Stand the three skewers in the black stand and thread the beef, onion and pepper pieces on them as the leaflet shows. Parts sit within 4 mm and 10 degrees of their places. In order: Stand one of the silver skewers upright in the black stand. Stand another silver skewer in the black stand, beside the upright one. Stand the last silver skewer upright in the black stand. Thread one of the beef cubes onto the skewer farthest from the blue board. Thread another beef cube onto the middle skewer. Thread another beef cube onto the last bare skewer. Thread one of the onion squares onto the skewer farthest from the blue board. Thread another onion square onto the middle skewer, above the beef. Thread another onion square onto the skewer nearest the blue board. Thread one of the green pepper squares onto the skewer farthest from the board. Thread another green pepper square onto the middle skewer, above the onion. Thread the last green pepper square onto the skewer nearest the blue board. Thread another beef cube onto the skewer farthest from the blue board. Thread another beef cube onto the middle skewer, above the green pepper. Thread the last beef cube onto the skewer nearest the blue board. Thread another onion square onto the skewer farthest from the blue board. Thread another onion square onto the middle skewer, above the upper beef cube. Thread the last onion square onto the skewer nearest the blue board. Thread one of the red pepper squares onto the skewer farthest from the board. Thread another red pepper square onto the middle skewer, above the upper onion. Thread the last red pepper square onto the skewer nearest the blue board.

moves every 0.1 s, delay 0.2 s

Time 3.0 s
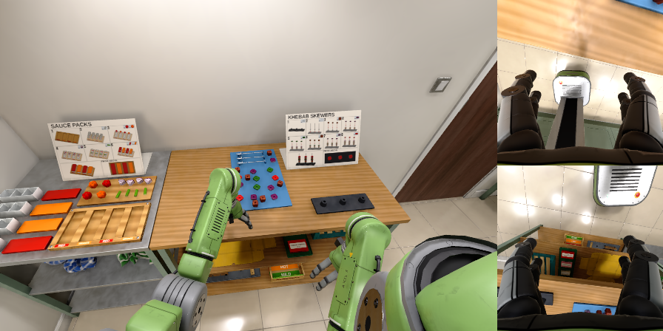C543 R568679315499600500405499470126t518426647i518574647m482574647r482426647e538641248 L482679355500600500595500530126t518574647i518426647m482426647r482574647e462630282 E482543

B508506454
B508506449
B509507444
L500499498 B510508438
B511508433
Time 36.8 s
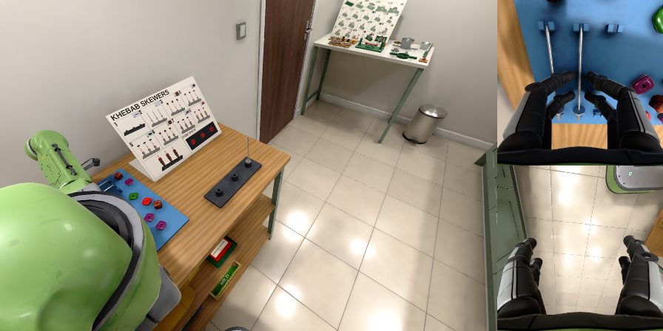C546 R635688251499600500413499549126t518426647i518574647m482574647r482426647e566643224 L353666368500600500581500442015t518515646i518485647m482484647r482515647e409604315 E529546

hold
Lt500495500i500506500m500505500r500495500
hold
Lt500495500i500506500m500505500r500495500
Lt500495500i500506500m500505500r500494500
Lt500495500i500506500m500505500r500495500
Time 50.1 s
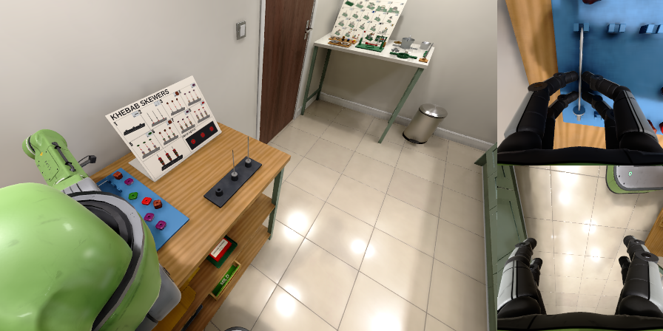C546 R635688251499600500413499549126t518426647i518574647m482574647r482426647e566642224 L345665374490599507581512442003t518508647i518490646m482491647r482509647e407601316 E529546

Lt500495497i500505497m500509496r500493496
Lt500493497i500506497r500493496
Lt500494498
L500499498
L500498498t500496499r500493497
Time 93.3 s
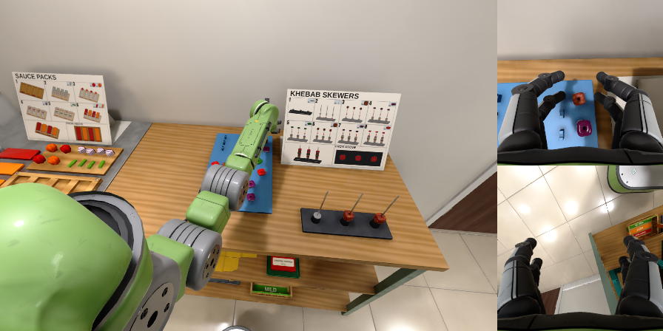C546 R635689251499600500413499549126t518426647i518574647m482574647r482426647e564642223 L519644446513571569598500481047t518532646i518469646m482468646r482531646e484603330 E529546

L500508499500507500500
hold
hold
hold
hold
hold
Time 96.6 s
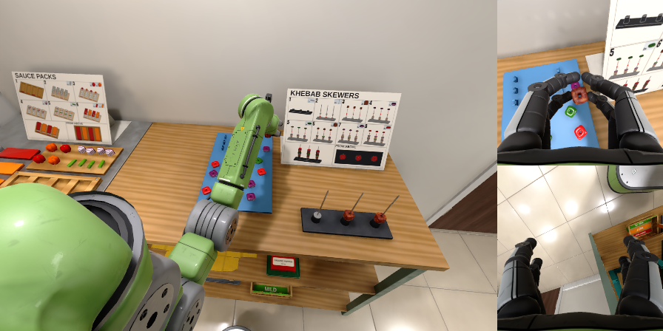C546 R635688251499600500413499549126t518426647i518574647m482574647r482426647e565642224 L520620411525570567594500466001t518509644i518492643m482481647r482518647e478612306 E529546

L520484440499503500500e502506469
L521487440499503500500e501504469
L521488440499503500500e500502470
Re500499500 L522489439499503500500e501504474
Re500498500 L523490440499503500500e503506478
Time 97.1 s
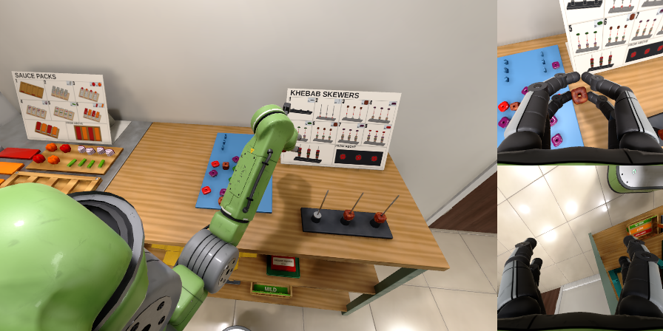C546 R635688251499600500413499549126t518426647i518574647m482574647r482426647e565642224 L531612380528570566592500461001t518509644i518492643m482481647r482518647e478615289 E529546

L524492440499503500500e502504479
Re500499500 L524494440498503501500e504504481
Re500498500 L525496441499503500500e506504483
L525498444499503500500e506503484
L523502456
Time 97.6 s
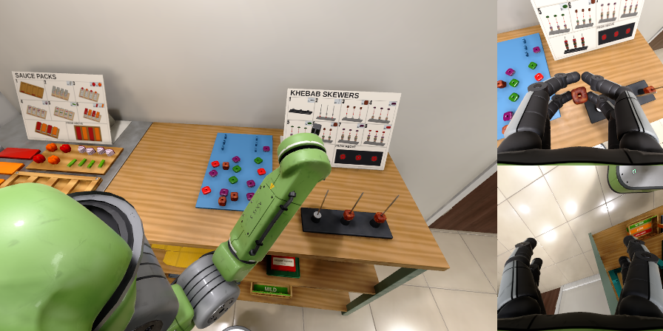C546 R635688251499600500413499549126t518426647i518574647m482574647r482426647e565641224 L543608349531570564590500456001t518509644i518492643m482481647r482518647e479618277 E529546

L519505471499502500500
L511505485
hold
hold
hold
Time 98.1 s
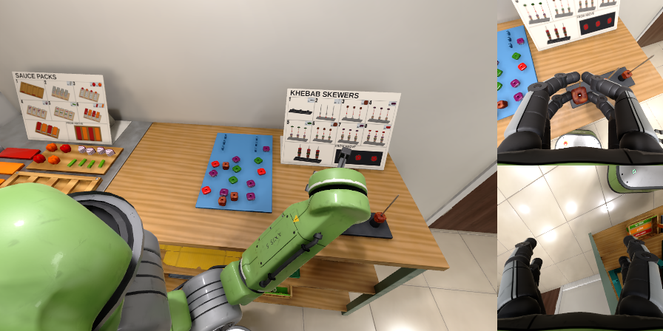C546 R635688251499600500413499549126t518426647i518574647m482574647r482426647e564641224 L551610335532570563589500454001t518509644i518492643m482481647r482518647e480619273 E529546

hold
hold
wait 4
L503499508500498500500
L507499515500497500500
L508500517
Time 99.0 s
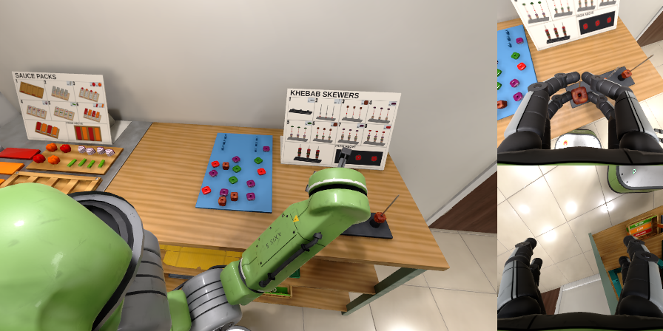C546 R635688251499600500413499549126t518426647i518574647m482574647r482426647e565641224 L552610336533571563589500454001t518509644i518492643m482481647r482518647e481619274 E529546

L506502514500499500500
L503503508
L501504504
L499505501
L498506500
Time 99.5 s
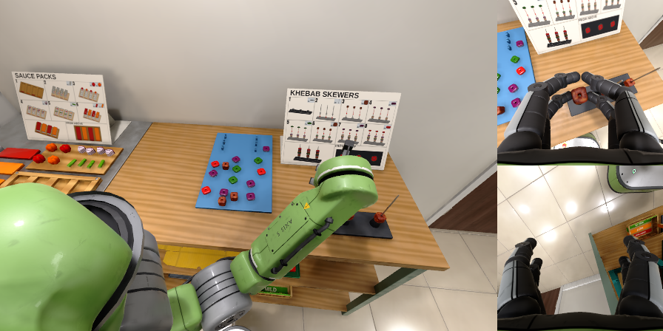C546 R635688251499600500413499549126t518426647i518574647m482574647r482426647e564641224 L555611342530571564590500457001t518509644i518492643m482481647r482518647e485618277 E529546

L498506499
L499507499
L499513499
L499520500
L499533500
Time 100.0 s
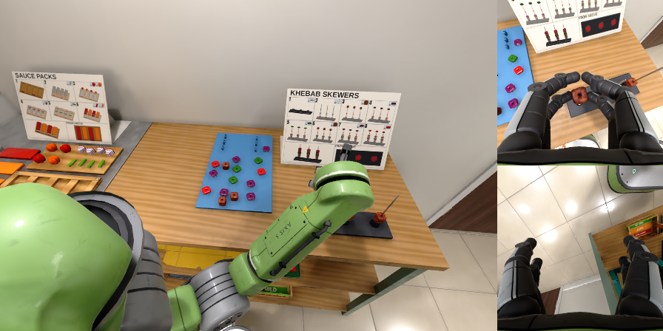C546 R635688251499600500413499549126t518426647i518574647m482574647r482426647e565641224 L555615343530571564590500457001t518509644i518492643m482481647r482518647e483620276 E529546

L499545500
L498550499
L498546499
L498535499
L499524499
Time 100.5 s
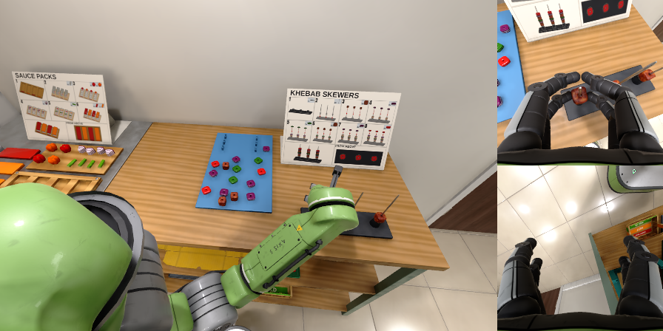C546 R635688251499600500413499549126t518426647i518574647m482574647r482426647e565641224 L555635343530571564590500457001t518509644i518492643m482481647r482518647e475629272 E529546

L499513499
L499507499
hold
hold
hold
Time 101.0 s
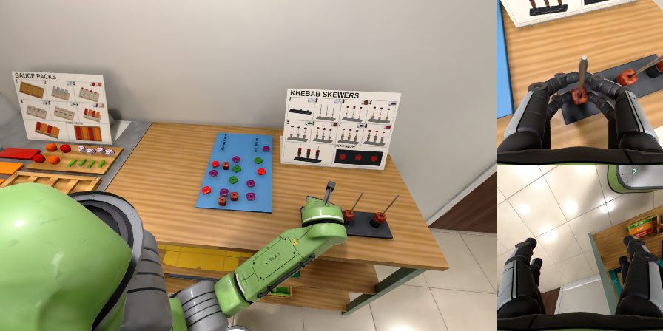C546 R635688251499600500413499549126t518426647i518574647m482574647r482426647e565641224 L555645343530571564590500457001t518509644i518492643m482481647r482518647e473631271 E529546

L499500500
hold
hold
hold
hold
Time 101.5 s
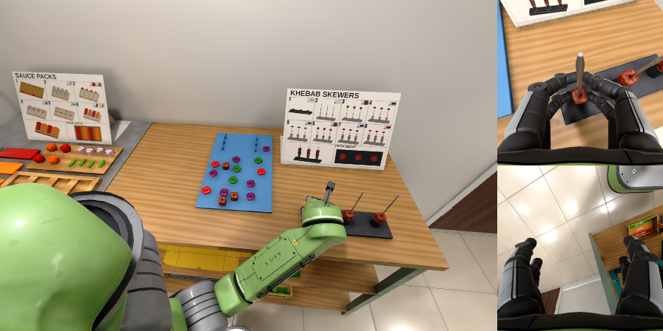C546 R635688251499600500413499549126t518426647i518574647m482574647r482426647e565641224 L555645343530571564590500457001t518509644i518492643m482481647r482518647e473631271 E529546

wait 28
L499500500500496500500
L499500501500493500500
L499500501500495500500
hold
hold
hold
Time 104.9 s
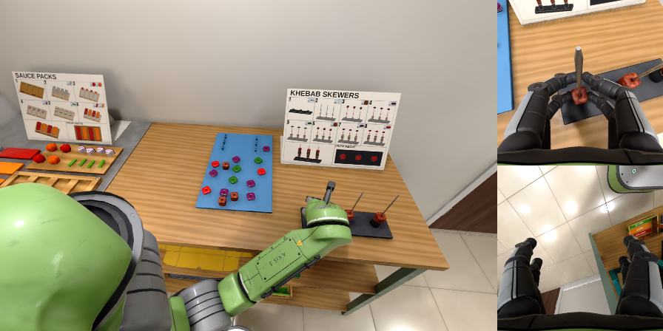C546 R635688252499600500413499549126t518426647i518574647m482574647r482426647e565641224 L555645343526571565593500463001t518509644i518492643m482481647r482518647e475630271 E529546

hold
hold
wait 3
Lt500504501i500496501m500505498r500494498
Lt500514502i500485503m500495499r500505499
L499497500t500522502i500477503m500487500r500514500
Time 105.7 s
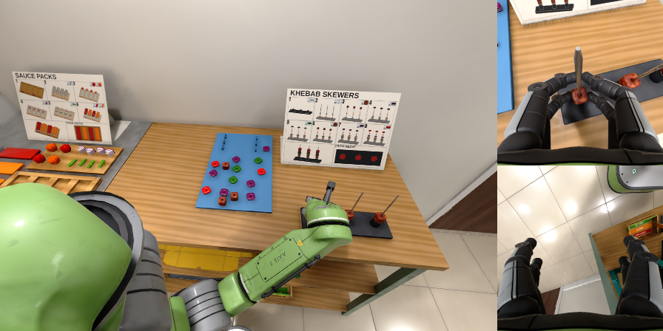C546 R635688252499600500413499549126t518426647i518574647m482574647r482426647e565641224 L555645343526571565593500463002t518509645i518492644m482481647r482518647e475630271 E529546

L499487500t500520501i500478502m500486500r500516500
L499475499
L498461495r500506500
L495450491m500498500
L488444491
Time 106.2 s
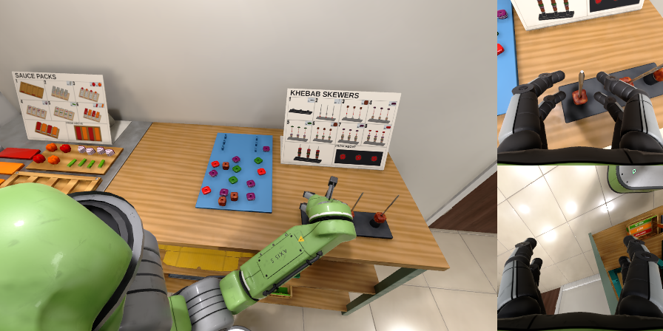C546 R635688251499600500413499549126t518426647i518574647m482574647r482426647e565641224 L555636343526571566593500463050t518533646i518467646m482467646r482533647e477628272 E529546

L480446496e508484505
L467458509500501500500
L456472523500502500500
L451486533500503500500
L452496538500503500500
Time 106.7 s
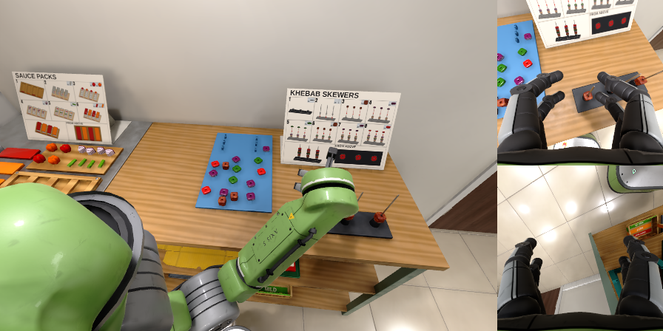C546 R635688252499600500413499549126t518426647i518574647m482574647r482426647e564641224 L542612345528571565592500461051t518533646i518467646m482467646r482534647e477621275 E529546

L453503541500503500500
Re500499500 L455508542500503500500e489507510
L458513542500503500500e491508512
Re500499500 L459516543501503500500e492508514
L460519543501503501500
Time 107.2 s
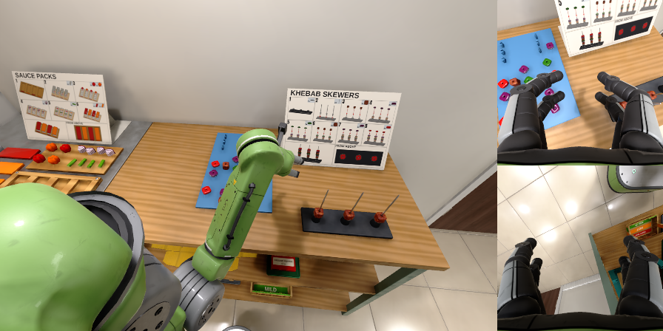C546 R635688251499600500413499549126t518426647i518574647m482574647r482426647e565641224 L519614367532571563589499455051t518533646i518467646m482467646r482534647e470623280 E529546

L462521543501502500500
L465525543501502500500
L466528543501503500500
L469531543501503500500
L471533542500502500500
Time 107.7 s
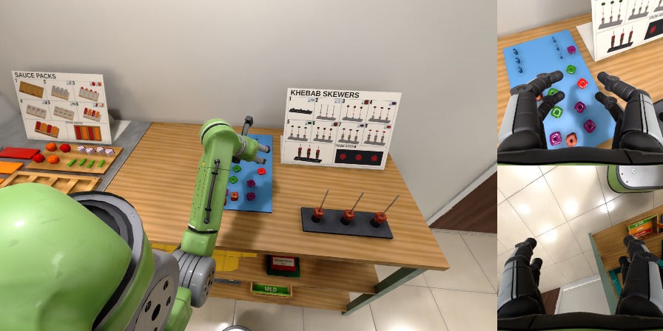C546 R635688251499600500413499549126t518426647i518574647m482574647r482426647e565641224 L500626390536571561586499450051t518533646i518467646m482467646r482534647e465625289 E529546

L475536541500502500500
L479537538501502501500
L485534531
L491527522
L497515511
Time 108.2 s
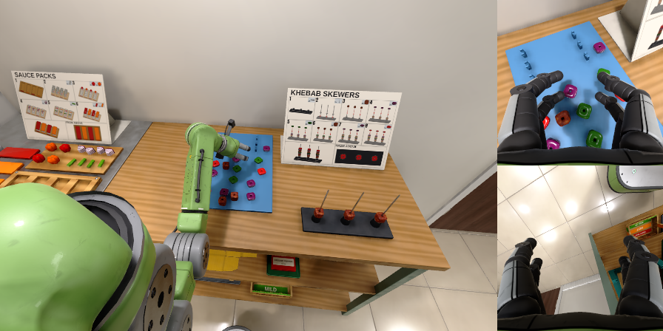C546 R635688251499600500413499549126t518426647i518574647m482574647r482426647e565640223 L488645410538571559584500446051t518533646i518467646m482467646r482534647e462627301 E529546

L500506502
hold
hold
hold
hold
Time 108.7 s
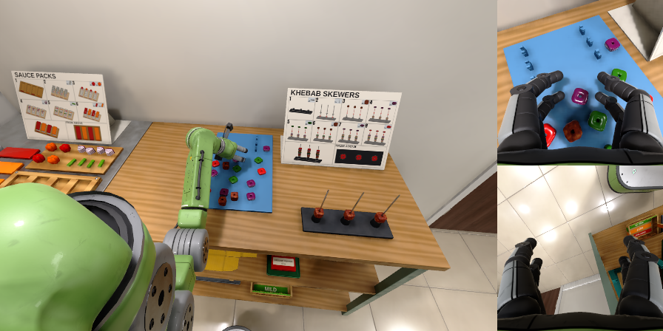C546 R635688251499600500413499549126t518426647i518574647m482574647r482426647e565641224 L487649413538571560584500446051t518533646i518467646m482467646r482534647e461627302 E529546

L501500500
hold
hold
hold
L500506499500497500500t500495500i500505500m500505500r500495500
L501512500500494499500t500489500i500511500m500511500r500489500
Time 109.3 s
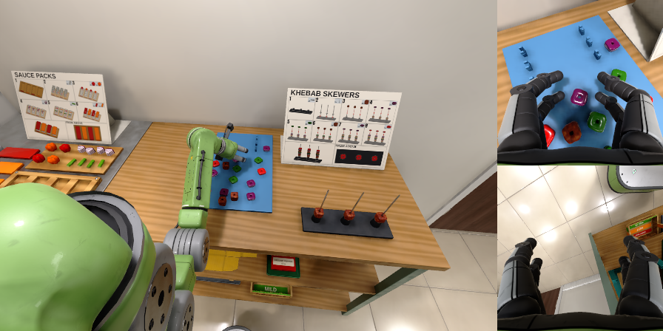C546 R635688251499600500413499549126t518426647i518574647m482574647r482426647e565640223 L487649414538571560584500446051t518533646i518467646m482467646r482534647e462627302 E529546

L501512500500495499500t500488500i500512500m500512500r500488500
L500508500t500488500i500512500m500512500r500488500
L499504499i500508500m500508500r500491500
Lt500497499i500505499m500505499r500495499
L499503499t500498498i500505497m500507497r500492497
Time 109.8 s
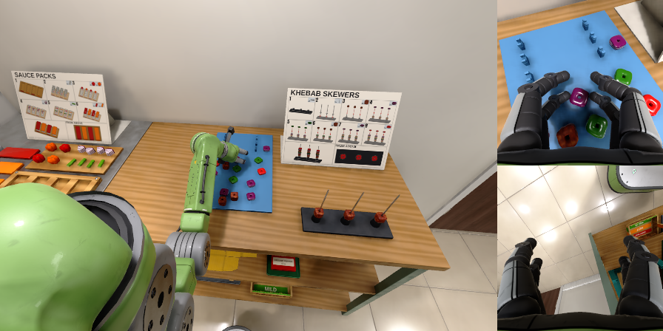C546 R635688251499600500413499549126t518426647i518574647m482574647r482426647e565640224 L488653414535570562587500451024t518519646i518479647m482478647r482522647e462629301 E529546

Li500504498
L499502499
L499501499
L499498499
L499493498
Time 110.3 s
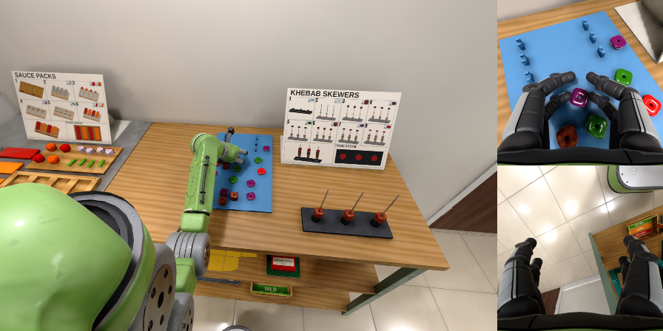C546 R635688251499600500413499549126t518426647i518574647m482574647r482426647e565641224 L488653414535570562587499451015t518516645i518486644m482479646r482521646e462629301 E529546

L503485496
L510478492
L524474482500502500500
L536473472500505500500
L543473467500506500500
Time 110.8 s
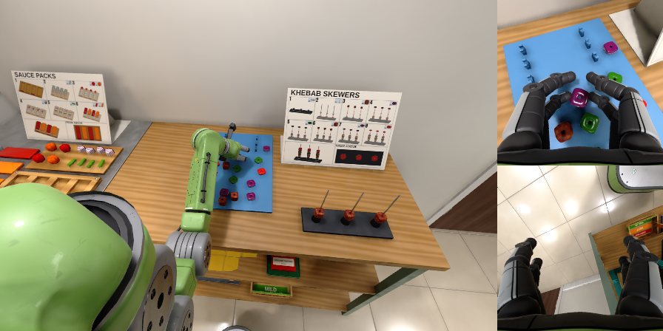C546 R635688251499600500413499549126t518426647i518574647m482574647r482426647e565640223 L493645410535571561587500451014t518516644i518486644m482479646r482521646e464627299 E529546

L545473466500506500500
L546474465500506500500
L547475465499507500500
L547476465499508500500
L547477465499508500500
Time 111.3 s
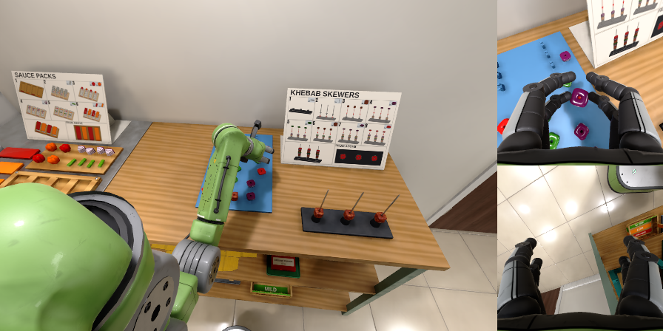C546 R635688251499600500413499549126t518426647i518574647m482574647r482426647e565641224 L516632393541571558581500442014t518516644i518486644m482479646r482521646e470625292 E529546

L547478465500508500500e514495495
L547479465500508499500e515494497
L548480464499508499500e516494498
L548480464499508500500
L548482464500508500500
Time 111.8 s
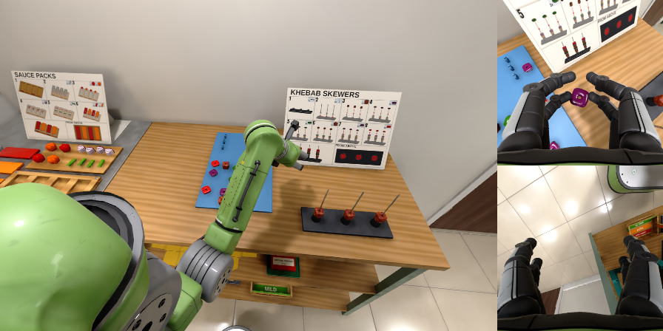C546 R635688251499600500413499549126t518426647i518574647m482574647r482426647e565640224 L541621374548571552573500432014t518516644i518486644m482479646r482521646e477622289 E529546

L548483464500507499500
L548484463500507499500
L548486463499507500500
L548487463499507500500
L548490463500506499500
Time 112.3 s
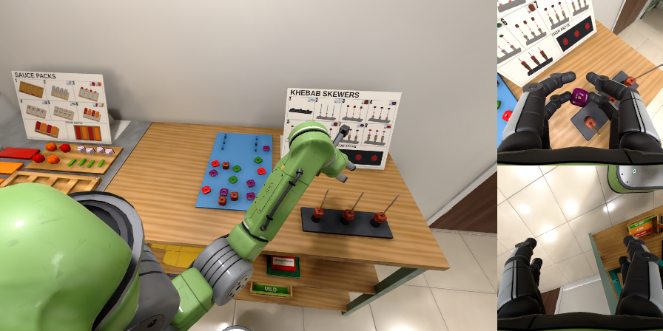C546 R635688251499600500413499549126t518426647i518574647m482574647r482426647e564640224 L568612355554571545564500423014t518516644i518486644m482479646r482521646e488616287 E529546

L548493464500506499500e525493495
L546495465500505499500e525493494
L539498470500503499500e522494494
L529500477500502499500e516495494
L515500487e508498497
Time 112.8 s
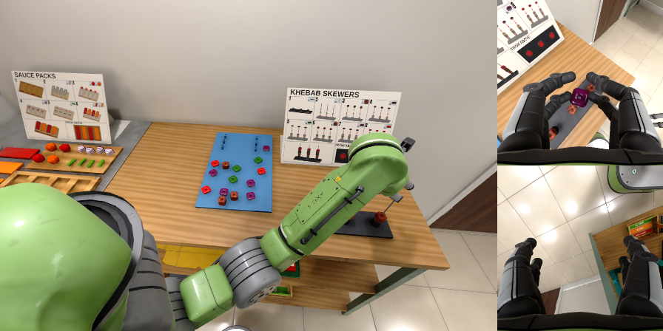C546 R635688251499600500413499549126t518426647i518574647m482574647r482426647e564640224 L592609337558571540557500418014t518516644i518486644m482479646r482521646e500611284 E529546

Le503500499
hold
hold
hold
hold
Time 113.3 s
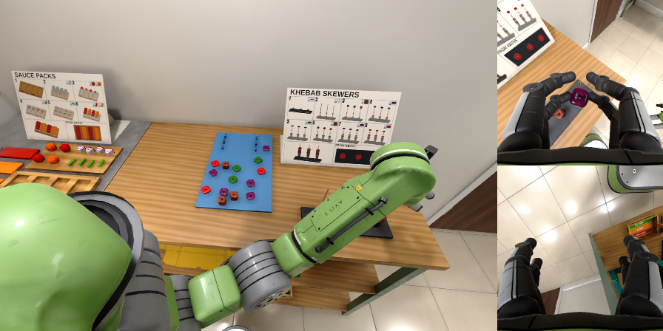C546 R635687251499600500413499549126t518426647i518574647m482574647r482426647e564640224 L597609333559571540556500417014t518516644i518486644m482479646r482521646e503610283 E529546

L498499499
L497499500
L497499500
hold
hold
hold
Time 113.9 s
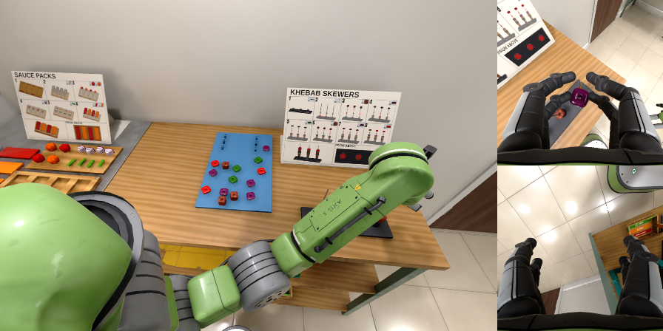C546 R635687251499600500413499549126t518426647i518574647m482574647r482426647e564640224 L596609333559571540556500417014t518516644i518486644m482479646r482521646e502611283 E529546

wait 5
L506499505500501500500
L514499510500503500500
L516500511
L513502509
L507503506
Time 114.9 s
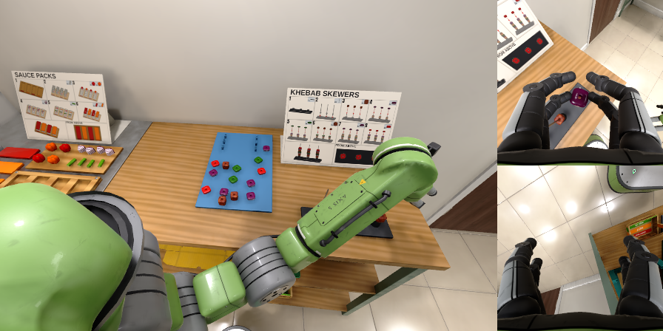C546 R635687251499600500413499549126t518426647i518574647m482574647r482426647e564640224 L601609336559571538554500416014t518516644i518486644m482479646r482521646e506608286 E529546

L502503502
L499505500
L499506499
L499506500
L499507500
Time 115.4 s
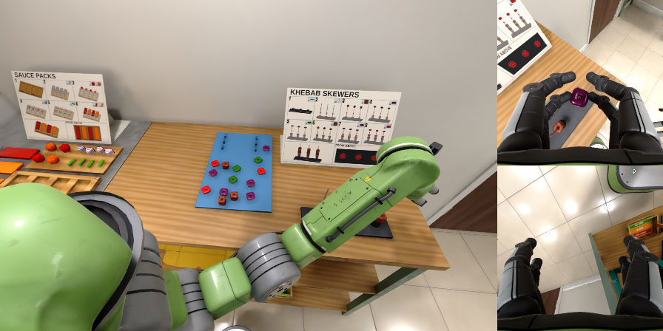C546 R634687251499600500413499549126t518426647i518574647m482574647r482426647e564640224 L604612338560571538554500416014t518516644i518486644m482479646r482521646e507609286 E529546

L498513500
L498520499
L498533500
L499543500
L498543500
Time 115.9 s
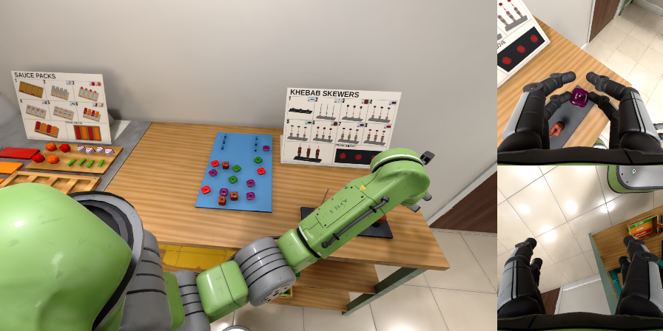C546 R634687251499600500413499549126t518426647i518574647m482574647r482426647e564640224 L604622338560571538554500416014t518516644i518486644m482479646r482521646e504613285 E529546

L498533499
L499521499
L499514499
L499507499
L498504500
